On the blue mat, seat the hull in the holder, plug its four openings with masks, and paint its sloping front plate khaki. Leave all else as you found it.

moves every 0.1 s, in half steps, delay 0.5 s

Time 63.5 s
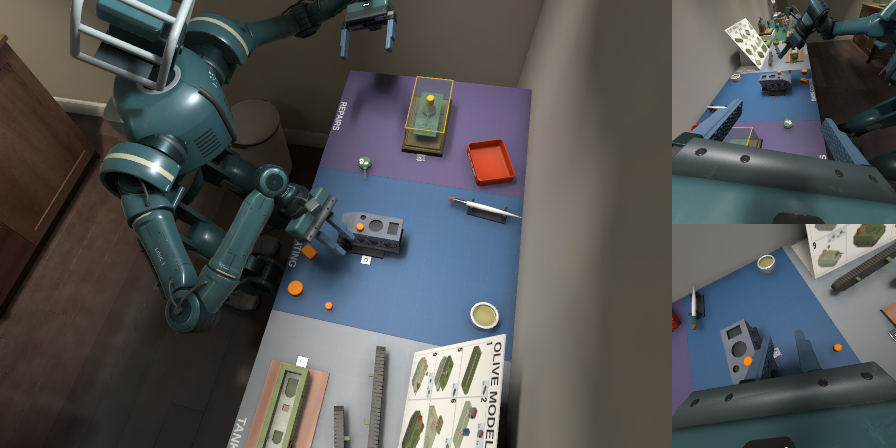C560 R487731357560570462447500415031e410720325 L505705480486535407409532526110e461734557

R488586481500528502500
R493576491500522502500
R496556496500516500500
R498530498500508500500
hold
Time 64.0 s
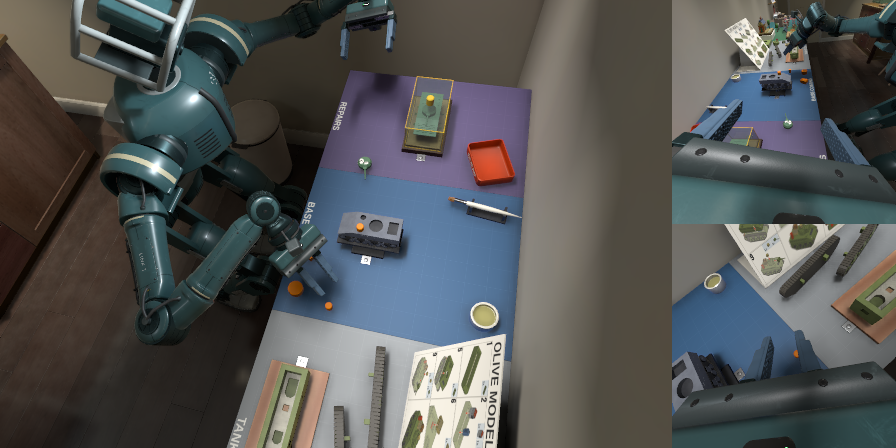C560 R478741340548571448426500432031e398722321 L505705480486535407409532526110e461734557

hold
hold
R500510504
R500522504
R500532504
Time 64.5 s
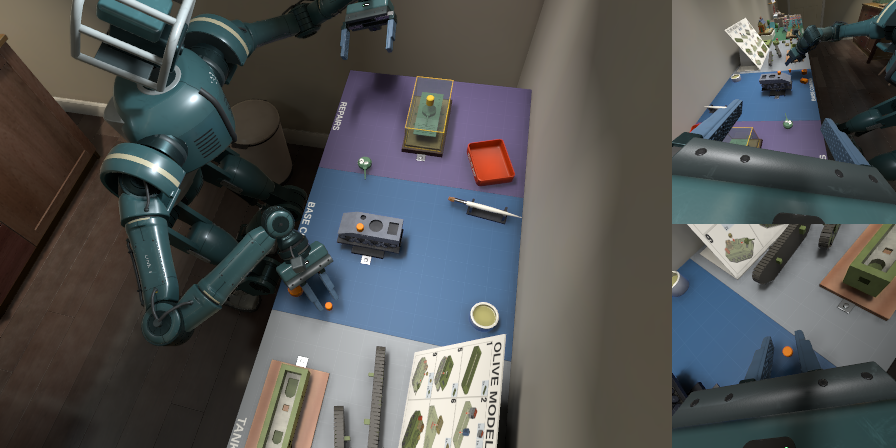C560 R477753338541571443419500442031e398727322 L505705480486535407409532526110e461734557

R500534504500500498500
R500530502
R500522500
R500512500
hold
hold
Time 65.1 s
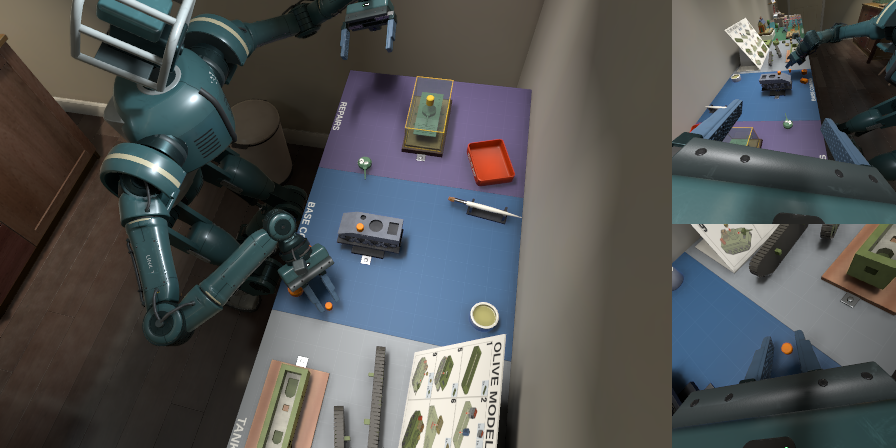C560 R477759339541571443419500442031e398729323 L505705480486535407409532526110e461734557

R500500500500500500483
hold
hold
hold
hold
hold
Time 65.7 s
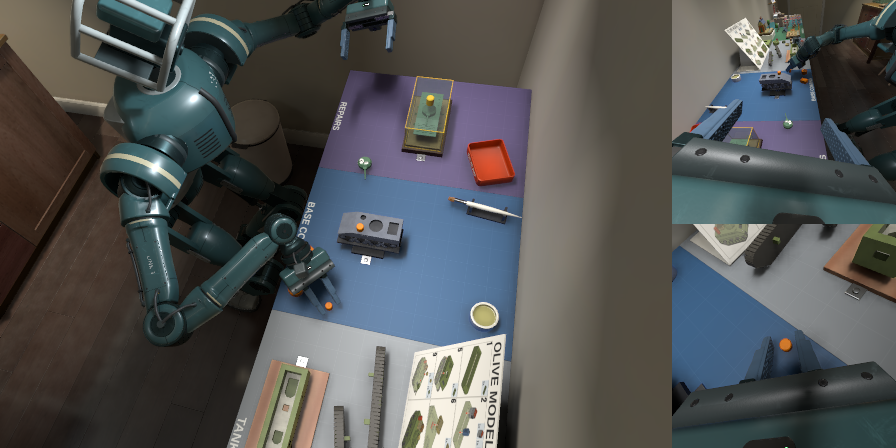C560 R477762339541571443419500442031e397730323 L505705480486535407409532526110e461734557

R502486502500496500497
R505472508500490500500
R507458513500480500500
R510450519500472500500e491468491
R510448523500468500500e487468489
R511448527500464500500
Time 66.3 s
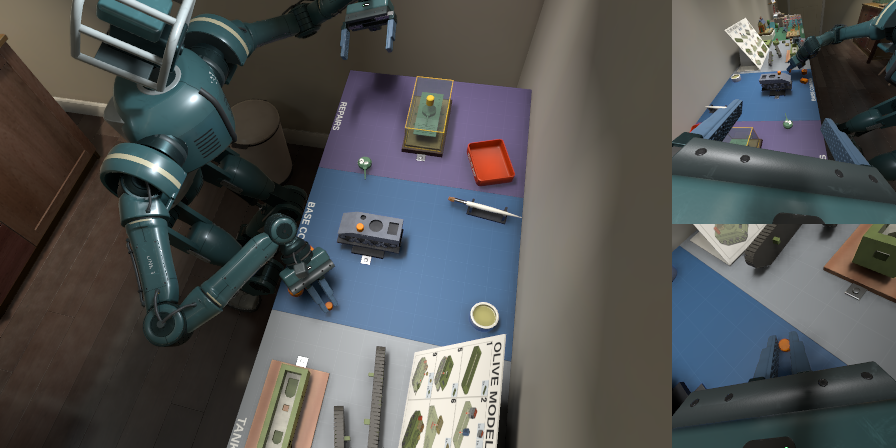C560 R477762339541571443419500442016e397730323 L505705480486535407409532526110e461734557

R513448529500462500500
R515446529498462500500
R513448529498462500500
R511448529500462500500
R511448529500462500500
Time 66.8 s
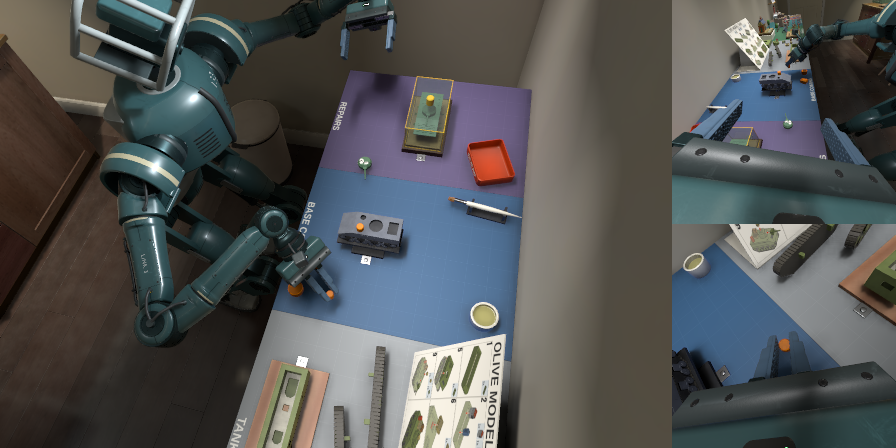C560 R480750344553571454434500425016e395723321 L505705480486535407409532526110e460734557

R511450529500464500500
R513458535500464500500
R514470541500462500500
R519484550500462500500
R519494558500462500500
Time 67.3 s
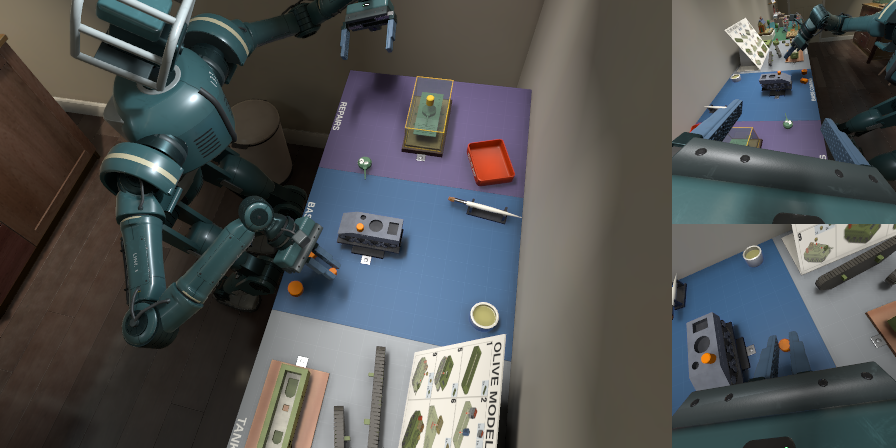C560 R483737351565571473462500408016e393719319 L505705480486535407409532526110e460734557

R520502560500462500500
R519510556500462500500
R519520554500462500500
R517526553500464500500
R515528551500464500500
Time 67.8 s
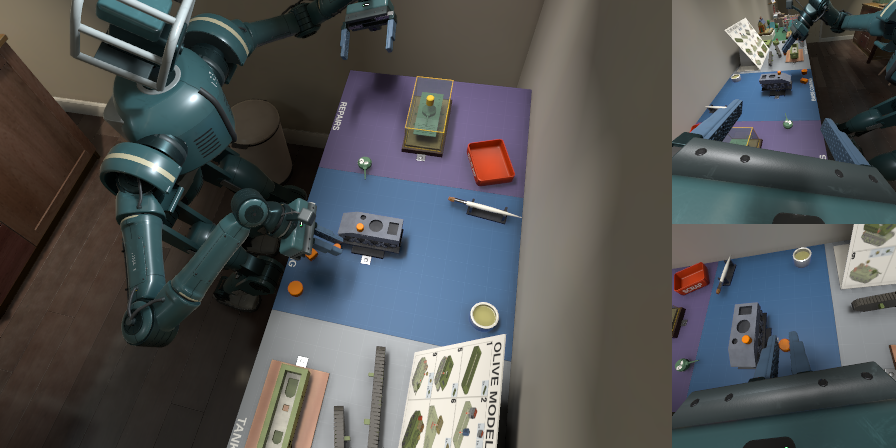C560 R487727362570571497495500400016e395717320 L505705480486535407409532526110e460734557

R515526549502466500500e517514508
R512522541502472500500e517508508
R507516530500478500500
R503510516
R501504506500496500500
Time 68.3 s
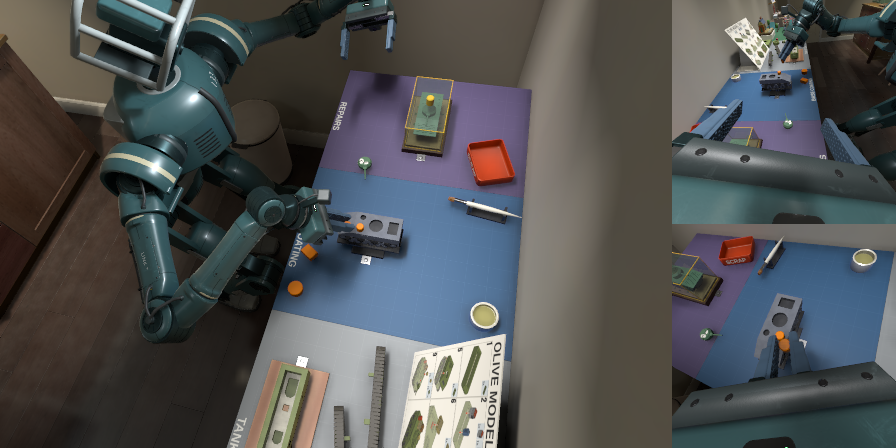C560 R493731378566571523533500406016e403722323 L505705480486535407409532526110e460734557

R500500500
hold
hold
hold
R508502503500500504500
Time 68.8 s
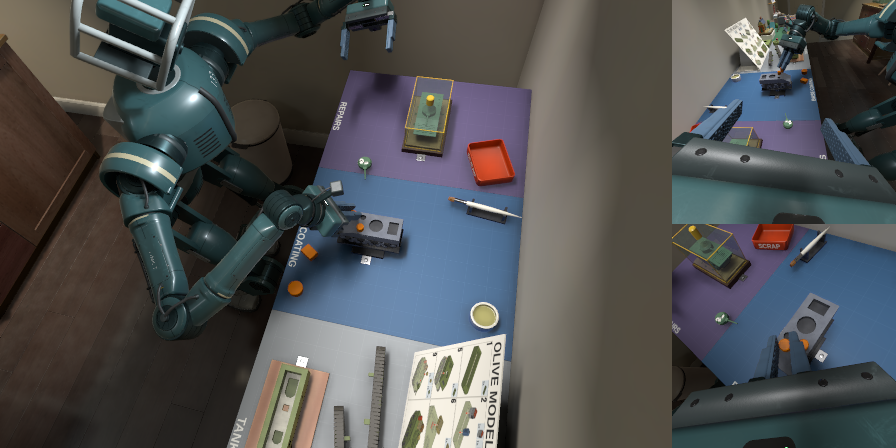C560 R495736387561571536551500414016e406723324 L505705480486535407409532526110e460733557

R517504506501500508500
R521508510503500512500
R521512510505500514500
R515516509503500514500
R509514505503500510500
R502512502
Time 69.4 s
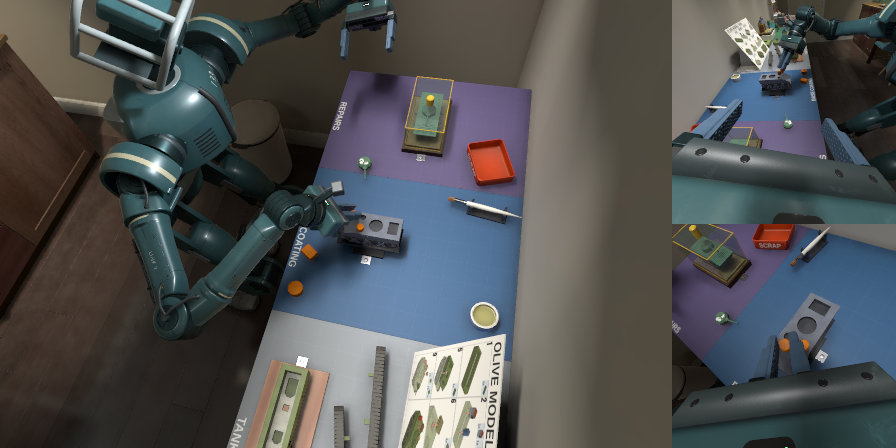C560 R496736387559572537551502414016e409723325 L505705480486535407409532526110e460733557

R500512500500500502500
R502508498
R504504500
R506504499498500496500
R506502499497500490500
